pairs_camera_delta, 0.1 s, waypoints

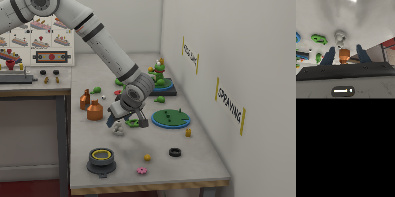R -103 74 1450, -35 48 80, -78 32 -54, 58. Camera 732, 4 -91 -41

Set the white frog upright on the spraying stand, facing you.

position x=-4 y=-8 z=+4 rotation rx=-8.3 ry=-10.9 rz=-17.4
